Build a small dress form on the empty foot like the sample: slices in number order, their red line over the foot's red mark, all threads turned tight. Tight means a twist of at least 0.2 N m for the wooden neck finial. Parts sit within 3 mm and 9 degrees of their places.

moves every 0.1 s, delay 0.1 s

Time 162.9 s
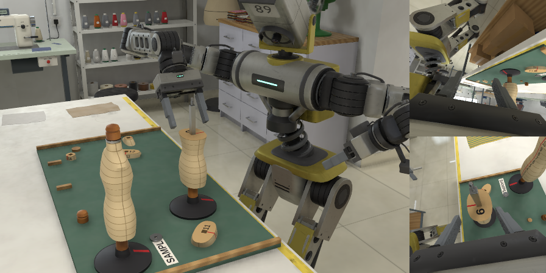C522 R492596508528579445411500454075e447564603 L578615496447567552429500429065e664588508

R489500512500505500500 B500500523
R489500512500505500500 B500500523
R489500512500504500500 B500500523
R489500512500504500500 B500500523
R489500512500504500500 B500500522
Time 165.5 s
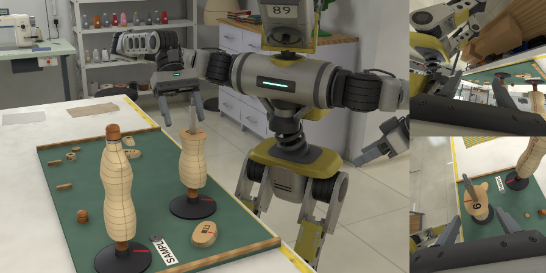C522 R489596511527579444410500457075e439568602 L593615500438567541445500417065e677587529

R479517517
R472523523
R468527526
R467528527
R466528528
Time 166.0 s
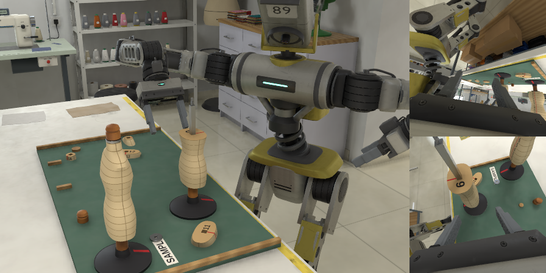C522 R477606520527579444410500457075e439577618 L593615500438567541445500417065e677587529

R466528528
R466528528
R466528527
R466528527
R466528527
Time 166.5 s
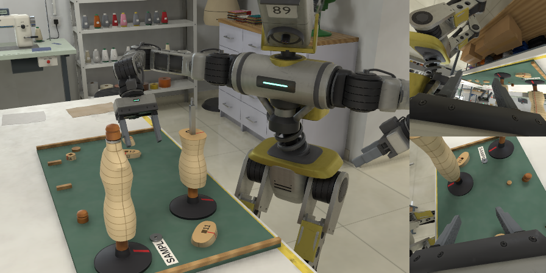C522 R458622535527578444410500457075e447584638 L593615500438567541445500417065e678587529

R467527527
R470525525
R477519518
R485512511e504503503
R493505506e502503501
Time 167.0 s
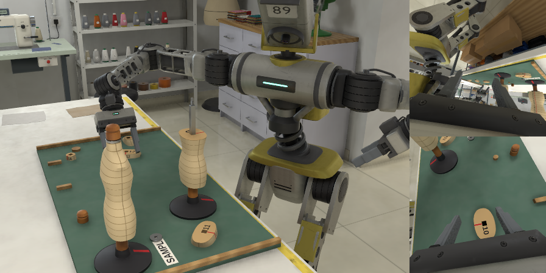C522 R441635548527578444410500457075e452585646 L593615500438567541445500417065e678587529

R498501502e501501500
Re500500499
hold
hold
R500507499
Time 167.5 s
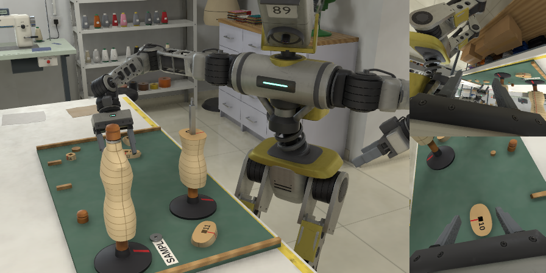C522 R439637550526579444410500457075e453586646 L593615500438567541445500417065e678587529

R500514498
R500520499
R500522499500499500500
R500518499
R500512500
